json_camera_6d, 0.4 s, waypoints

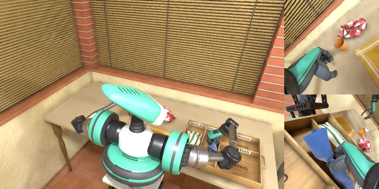R 497 361 1389, 8 84 53, -98 -3 20, 2, tips 17 33 124, 21 52 126, 4 49 126, -13 47 122, -28 49 109. L -83 150 1582, 2 85 53, -42 49 -77, 38, tips 15 -20 124, 21 -73 125, 4 -74 126, -12 -74 121, -28 -76 109. Base. Camera 1915, -1 -84 -54
{"right": {"position": [0.497, 0.361, 1.389], "rotation": [-0.180, 0.538, -0.823, -0.980, -0.029, 0.196], "gripper": 0.002, "thumb": [0.017, 0.033, 0.124], "index": [0.021, 0.052, 0.126], "middle": [0.004, 0.049, 0.126], "ring": [-0.013, 0.047, 0.122], "little": [-0.028, 0.049, 0.109]}, "left": {"position": [-0.083, 0.150, 1.582], "rotation": [0.910, 0.210, -0.358, -0.415, 0.492, -0.766], "gripper": 0.038, "thumb": [0.015, -0.020, 0.124], "index": [0.021, -0.073, 0.125], "middle": [0.004, -0.074, 0.126], "ring": [-0.012, -0.074, 0.121], "little": [-0.028, -0.076, 0.109]}, "base": [0.000, 0.000, 0.000]}

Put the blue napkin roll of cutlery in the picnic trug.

{"right": {"position": [0.496, 0.364, 1.392], "rotation": [-0.101, 0.546, -0.832, -0.991, 0.019, 0.133], "gripper": 0.000, "thumb": [0.016, 0.048, 0.120], "index": [0.020, 0.043, 0.122], "middle": [0.005, 0.044, 0.124], "ring": [-0.012, 0.047, 0.122], "little": [-0.027, 0.049, 0.109]}, "left": {"position": [-0.083, 0.150, 1.582], "rotation": [0.910, 0.210, -0.359, -0.415, 0.492, -0.765], "gripper": 0.038, "thumb": [0.015, -0.021, 0.124], "index": [0.021, -0.073, 0.125], "middle": [0.004, -0.074, 0.126], "ring": [-0.012, -0.074, 0.121], "little": [-0.028, -0.076, 0.109]}, "base": [0.000, 0.000, 0.000]}
